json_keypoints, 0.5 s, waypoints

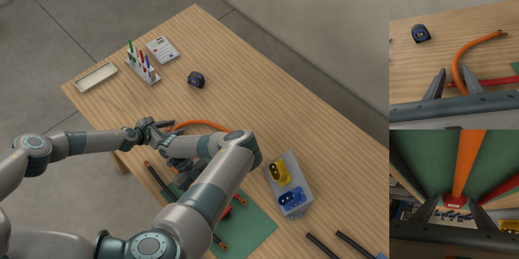R 402 -373 24, -56 -55 -61, 70 -72 0, 84. L 723 -237 24, 52 -63 -57, -77 -63 0, 46. Camera -50 -337 1288, 52 2 -86, -2 -100 -3
{"right": {"points": [470.0, -306.7, 98.1, 366.3, -335.7, 24.1, 438.3, -410.0, 24.5]}, "left": {"points": [660.8, -160.6, 93.4, 697.3, -257.7, 24.5, 748.7, -215.5, 24.4]}}

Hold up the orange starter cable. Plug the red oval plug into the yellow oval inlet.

{"right": {"points": [470.0, -307.0, 94.9, 366.5, -336.0, 20.6, 438.6, -410.3, 21.1]}, "left": {"points": [659.8, -160.2, 88.5, 696.7, -257.4, 19.9, 748.0, -215.1, 19.9]}}
